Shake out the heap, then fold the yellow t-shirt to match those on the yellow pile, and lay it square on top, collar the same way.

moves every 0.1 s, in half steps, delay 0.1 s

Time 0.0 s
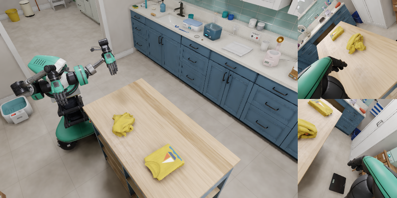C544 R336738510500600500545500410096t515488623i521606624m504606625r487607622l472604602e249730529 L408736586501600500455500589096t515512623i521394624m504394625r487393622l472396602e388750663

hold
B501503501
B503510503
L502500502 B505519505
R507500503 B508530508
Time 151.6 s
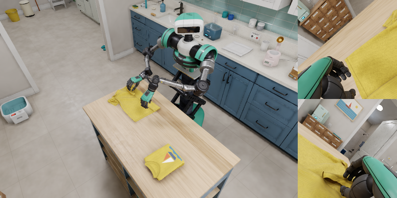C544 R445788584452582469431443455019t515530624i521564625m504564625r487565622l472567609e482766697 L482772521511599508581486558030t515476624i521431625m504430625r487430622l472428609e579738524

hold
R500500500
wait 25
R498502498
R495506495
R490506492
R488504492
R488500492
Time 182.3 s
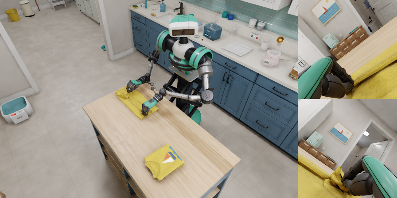C544 R441787576437557447456418463000t514545623i521549625m505552626r488547621l472549609e495781696 L474791517462588473572547552000t513460624i521454624m504449627r487453622l472451609e592755518

Rt503498498i500504499m501505498r500512501l499509500 Lt503495497i500493501m501495498r499485501l499488500
Rt503479504i501512501m502511501r500516501l500514501 Lt502513501i500483502m501489499r500485500l500486500
Rt503478505i501516502m501510501r500511500l501509500 Lt502516501i500483501m500491498r500489500l501491500
Rl500507500 Lt502515502i500487500m500493499r501495499l501494500
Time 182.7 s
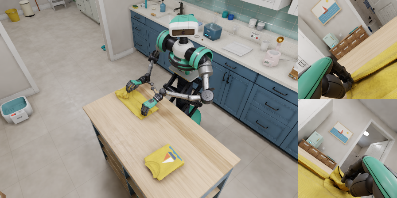C544 R441787576437557447456418463000t512550619i521549623m504557624r487558622l471559610e495781696 L474791517462588473572547552000t514458623i521447625m504442626r487441622l471440609e592755518

Ri499507500l501504499 Lt500505501i500496500m500498500
Rt500498500i499502500
Ri499500500 Lt500498500i500502500m500501500
hold
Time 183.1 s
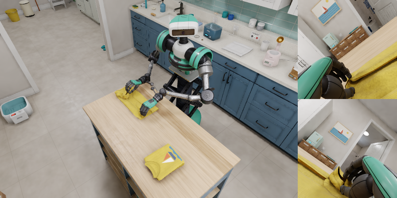C544 R441787576437557447456418463018t515530624i521564625m504563625r487564622l473566609e495781696 L474791517462588473572547552020t515470625i521436626m504436626r488436621l472434609e592755518

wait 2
R505496503502502500500t500496500i500504500m500504500r500504500l500503500 L502496502t500504500i500496500m500497500r500497500l500496500
R507492507502502498500l500504500 L505492503t500506500i500494500m500494500r500494500l500494500
R515488511504500497500 L509486504m500495500r500495500
R517482515503500495500 L512482508
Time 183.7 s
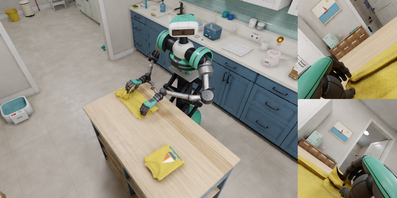C544 R442786577438558448455419463024t515527624i521567625m504567625r487567622l473569609e495781696 L474790517462588473572547552027t515474624i521432626m504432625r488431621l472430610e593755518

R513478514505500493500 L514474509500502498500
R506476511508500490500 L516470509501506494500
R499472506513498485500 L518466507504514489500
R495472503516498480500 L522466506505522487500
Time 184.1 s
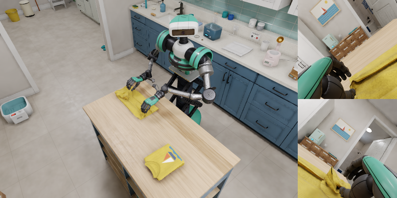C544 R444782580441564451451423459025t515527624i521567625m504567625r487568622l473570609e494779699 L477785519464590474574544550030t515475624i521431626m504431625r488430621l472428609e595752517

R491470504520496478500 L525460503507524486500
R491470506520496478500 L529456502507526484500
R489468508520496478500e447464490 L533452499507526484500e532442485
R486468509520498478500e449464488 L535452499509524484500
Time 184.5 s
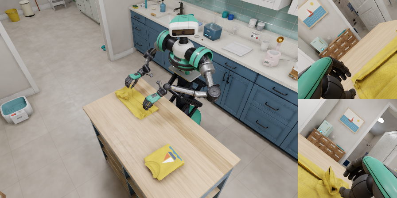C544 R443777581453578459441438448025t515527624i521567625m504567625r487568622l473570609e484774698 L483777520470594484586534538030t515475624i521431626m504431625r488430621l472428609e600744514

R484466510518498480500 L536452499509524484500
R486470509516498480500 L535454499507522486500
R487478507513498485500 L528462498506518489500
R491484504508498490500 L520472498505512493500
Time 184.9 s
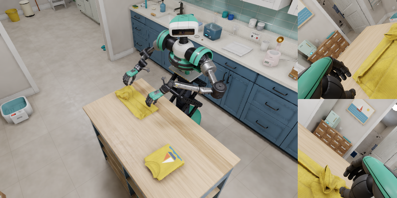C544 R440771583466589469435454440025t515527624i521567625m504567625r487568622l473570609e475768695 L490768520478597493594523525030t515475624i521431626m504431625r488430621l472428609e607733512

R495492503505498495500 L510486498
R498496502
hold
hold
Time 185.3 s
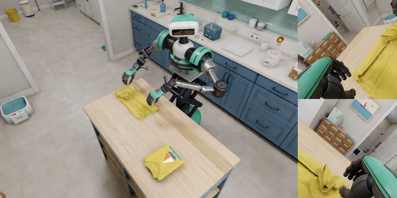C544 R440769584469591472434458438025t515527624i521567625m504567625r487568622l473570609e473766693 L492766520480598495595521522030t515475624i521431626m504431625r488430621l472428609e609731512

hold
hold
R502500498
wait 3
R504498497500502500500
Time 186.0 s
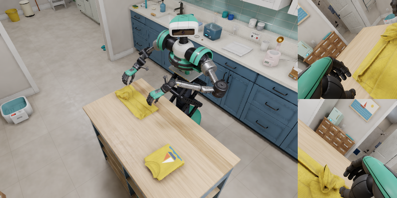C544 R440770583469591472434458438025t515527624i521567625m504567625r487568622l473570609e473766693 L492766520480598495595521522030t515475624i521431626m504431625r488430621l472428609e609731512

R505498493498506500500
R508500488498510500500
R511502485500512502500
R515502483500514502500
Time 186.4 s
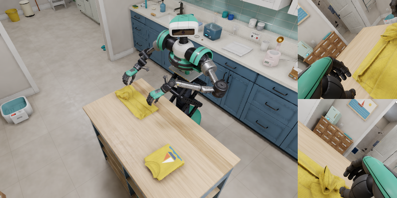C544 R441769582467590472431457442025t515527624i521567625m504567625r487568622l473570609e473768690 L492766520480598495595521522030t515475624i521431626m504431625r488430621l472428609e609731512

R514502481498518502500
R514502479498522502500
R512504477499522504500
R510504478499522504500
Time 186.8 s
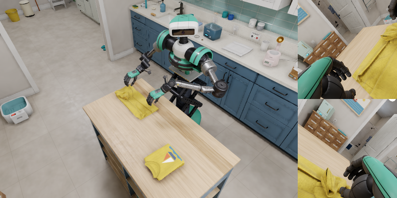C544 R444770578462590476425456452025t515527624i521567625m504567625r487568622l473570609e475772681 L492766520480598495595521522030t515475624i521431626m504431625r488430621l472428609e609731512

R508506480499524504500
R509506482499524504500
R507508484499524504500e507508454
R503510485499522504500
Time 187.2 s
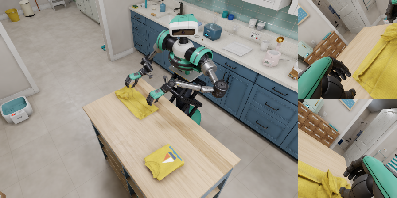C544 R445771574456588482419453465025t515527624i521567625m504567625r487568622l473570609e478776670 L492766520480598495595521522030t515475624i521431626m504431625r488430621l472428609e609731512

R499512486501522504500
R497512486498524502500 L500498500
R498512488498524502500
R496514489499522504500
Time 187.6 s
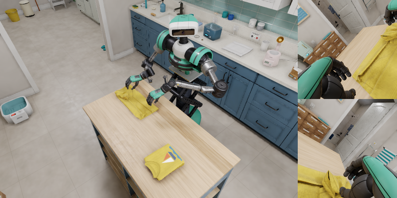C544 R445774571452587489415451479025t515527624i521567625m504567625r487568622l473570609e480777662 L492766520480598495595521522030t515475624i521431626m504431625r488430621l472428609e609731512

R494514489499522504500
R492516489499524504500
R492518489499524504500
R492518491498524502500
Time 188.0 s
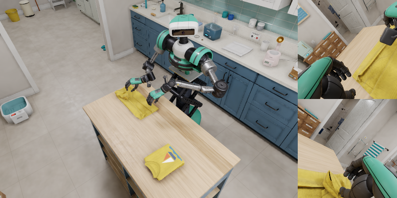C544 R443777569449586497415448494025t515527624i521567625m504567625r487568622l473570609e482778654 L492766520480598495595521522030t515475624i521431626m504431625r488430621l472428609e609731512

R490520492498522502500
R486524493500516502500
R483530495500508502500
R480534500
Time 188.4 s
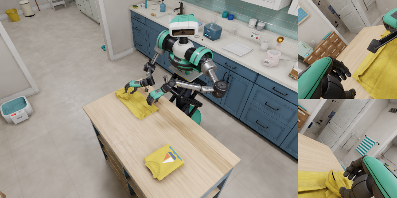C544 R441782568447585504415447505025t515527624i521567625m504567625r487568622l473570609e485777648 L492766520480598495595521522030t515475624i521431626m504431625r488430621l472428609e609731512

R478534504e494500511
R480528504
R486520503
R494510501
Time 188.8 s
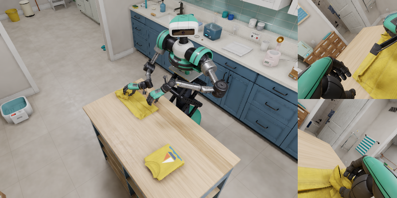C544 R437788568447585504415447506025t515527624i521567625m504567625r487568622l473570609e485777649 L492766520480598495595521522030t515475624i521431626m504431625r488430621l472428609e609731512

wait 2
Rt500502500i500499500m500499500r500498500l500499500
Rt500506500i500495500m500495500r500494500l500495500
R500500500
Rt500505500i500495500m500495500r500494500l500495500
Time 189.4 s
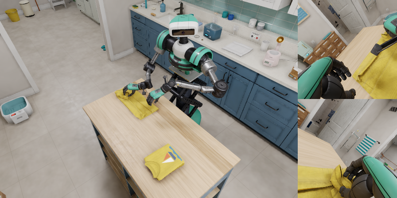C544 R436789568447585504415447506021t515529624i521565625m504566625r487565622l473568609e485778650 L492766520480598495595521522030t515475624i521431626m504431625r488430621l472428609e609731512

Rt500504500i500495500m500495500r500494500l500496500
Rt500504500i500495500m500495500r500494500l500496500
Rt500504500i500495500m500495500r501494499l500496500
Rt500504500i500494500m500495500r501494499l500496500
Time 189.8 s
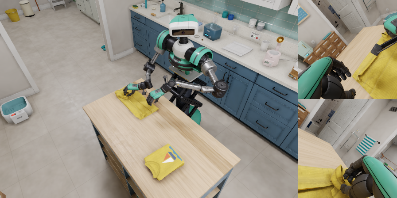C544 R436789568447585504415447506009t515535624i521559626m504559625r487557622l473562609e485778650 L492766520480598496595521522030t515475624i521431626m504431625r488430621l472428609e609731512

Rt500505500i500494500m500495500r500494500l500496500
Rt500505500i500494500m500494500l500496500
Rt500505500i500493499m500494500r500495500l500495500
Rt500507499i500493498m500494499l500495500
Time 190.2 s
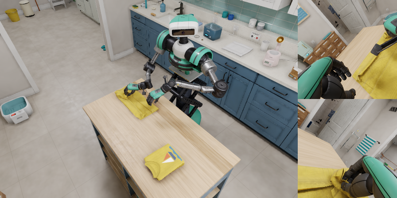C544 R436789568447585504415447506000t515539625i521553626m504553626r487550622l472557609e485778650 L492766520480598496595521522030t515475624i521431626m504431625r488430621l472428609e609731512

Rt500507499l500495500
Rt501518493i499490496m501495497l500495500
Rt504536482i497480491m501491494
Rt508550468i496472485m502486492
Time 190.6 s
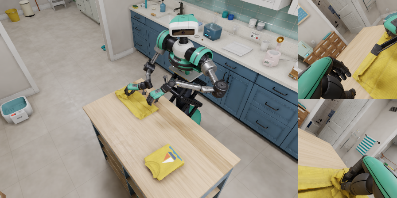C544 R436789568447585504415447506000t515538626i522551626m504549626r488547622l472551609e485778650 L492766520480598496595521522030t515475624i521431626m504431625r488430621l472428609e609731512

Rt508551467i496472484m502486492
Rt509549468
hold
Ri496470483
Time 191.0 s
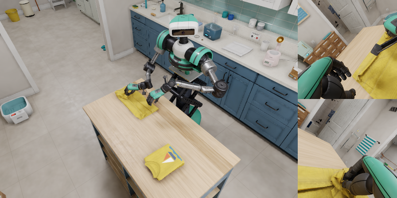C544 R436789568447585504415447506000t514543624i522552626m503550626r488547622l472549609e485778650 L492766520480598496595521522030t515475624i521431626m504431625r488430621l472428609e609731512

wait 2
R502496502500498500500
R505494505500494502500
R506490509499488504500
R509488513499482506500
R509488514499478506500
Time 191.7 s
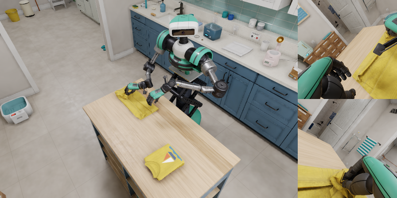C544 R437788569446584501416446502000t514543624i522552626m503550626r488547622l472549609e484778652 L492766520480598496595521522030t515475624i521431626m504431625r488430621l472428609e609731512

R509490514500476508500
R510494516500476508500
R510498516499476506500
R508500517499476506500
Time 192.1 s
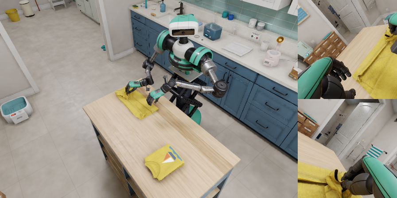C544 R439786572442581492420441489000t514543624i522551626m503550626r488547622l472549609e482779663 L492766520480598496595521522030t515475624i521431626m504431625r488430621l472428609e609731512

R508502519497474507500
R508502519497474505500
R508502519499474504500e484480562
R506504519499476504500e484476560
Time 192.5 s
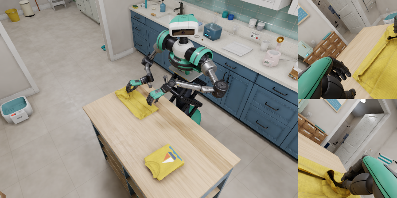C544 R440786575441578480426438476000t514543624i522551626m503550626r488547622l472549609e480777676 L492766520480598496595521522030t515475624i521431626m504431625r488430621l472428609e609731512

R506506519497476505500
R506506517497476505500
R505506515499478504500
R502504512499484504500
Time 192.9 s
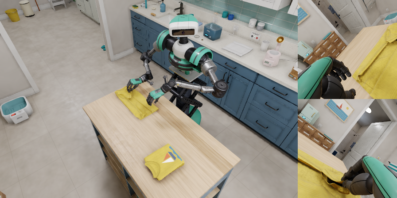C544 R442787578442576469433435465000t513543624i522551626m503550626r488547622l472549609e477772688 L492766520480598496595521522030t515475624i521431626m504431625r488430621l472428609e609731512

R502504508498490502500
hold
R500500502
hold
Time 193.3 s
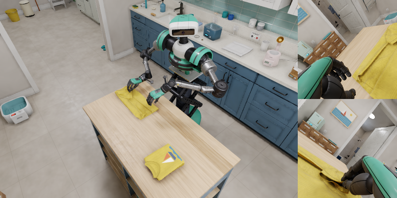C544 R442788580444574464438433460000t513543624i522551626m503550626r488547622l472549609e476769693 L492766520480598495595521522030t515475624i521431626m504431625r488430621l472428609e609731512

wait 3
R500502500
R502506502
R505510503
R507510503
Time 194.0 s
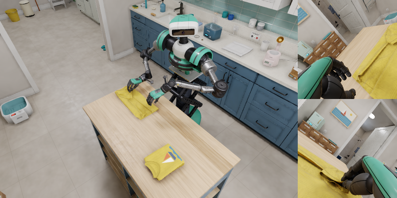C544 R442789580444574464437433460000t513543624i522551626m503550626r488547622l472549609e476769693 L492766520480598496595521522030t515475624i521431626m504431625r488430621l472428609e609731512

hold
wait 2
Rt509545469i496472484
Rt506533481i497481490m502492494r500504500l500504501
Rt503508495i499500499m501503498r500508500l499509501
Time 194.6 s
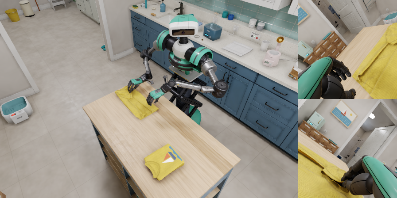C544 R443790580444574464437433460000t513543624i522551626m503550626r488547622l472549609e477770694 L492766520480598496595521522030t515475624i521431626m504431625r488430621l472428609e609731512

Rt502491500i499510500m501509499r500513501l500510500
Rt502488501i498509499m501508500r500509500l500510500
Rt501487502m501507501r500506500l500506499
Rt500494501i500502500m500503501l500503500
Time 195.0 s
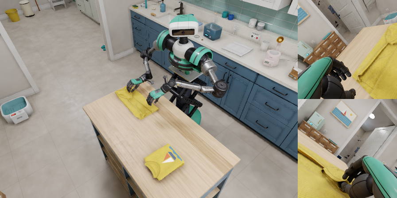C544 R443790580444574464437433460009t515536624i521560625m504560625r488559622l472561610e477770694 L492766520480598495595521522030t515475624i521431626m504431625r488430621l472428609e609731512

Rt500499500m499500500
Ri500499500m500499500
Ri500499500
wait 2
R507496507t499496500i500504500m500504500r500504500l501504500
R517492511t499491500i500509500m500509500r500509500l501509500
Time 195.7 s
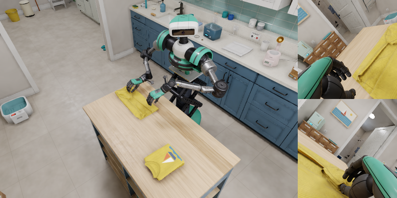C544 R443790580444574464437433460012t515533624i521560625m504561626r488561622l472563610e477770694 L492766520480598495595521522030t515475624i521431626m504431625r488430621l472428609e609731512

R526484517502498500500t500492500
R532476518504496497500
R536462517506490491500e488476521
R540452514509486486500e477466519
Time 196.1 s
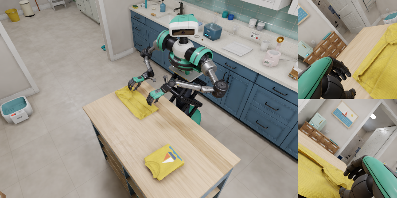C544 R449786584445576464437435458029t515525624i521569625m504569626r488570622l473571610e477769696 L492766520480598496595521522030t515475624i521431626m504431625r488430621l472428609e609731512

R538444508513484483500
R533446503513482483500
R525454495513480483500
R520464488513480485500
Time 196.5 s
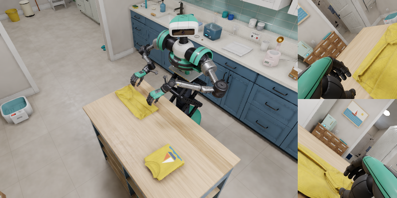C544 R456776585459584465436446445030t515524624i521569625m504570626r488570622l473572610e473762699 L492766520480598495595521522030t515475624i521431626m504431625r488430621l472428609e609731512

R516472480514480487500
R514476477514478489500
R513480475514478491500
R515480472513478491500
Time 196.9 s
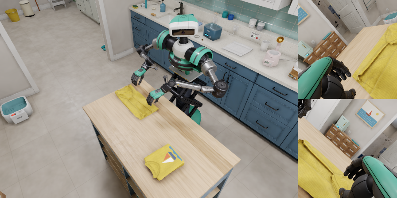C544 R460770581471591469442458431030t515524624i521569625m504570626r488570622l473572610e468759695 L492766520480598495595521522030t515475624i521431626m504431625r488430621l472428609e609731512

R516482470512478489500
R516484468512478489500
R517486464512478489500
R517490464513478491500
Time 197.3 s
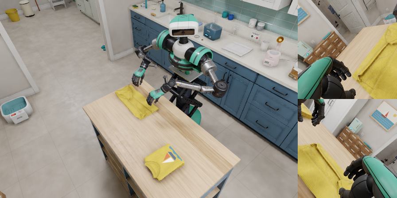C544 R464767575482595474451468419030t515524624i521569625m504570626r488570622l473572610e464757688 L492766520480598495595521522030t515475624i521431626m504431625r488430621l472428609e609731512

R516492466511480492500
R512494471509484494500
R508496478507488494500
R505498483505492497500
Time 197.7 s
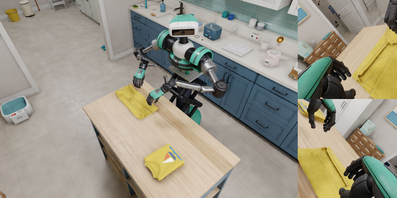C544 R467766569490597479461477411030t515524624i521569625m504570626r488570622l473572610e462757678 L492766520480598495595521522030t515475624i521431626m504431625r488430621l472428609e609731512

hold
hold
hold
hold
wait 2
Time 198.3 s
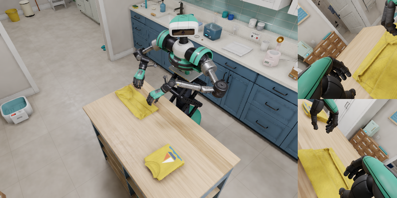C544 R468766567492598481463479410030t515524624i521569625m504570626r488570622l473572610e461756675 L492766520480598496595521522030t515475624i521431626m504431625r488430621l472428609e609731512

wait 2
R498500492 L505498503500502498500
R496500482502498498500 L509500506
R496500468 L514500509
R493500458502498500500 L517500513500502498500
R491500447504500499500 L522500518502504498500
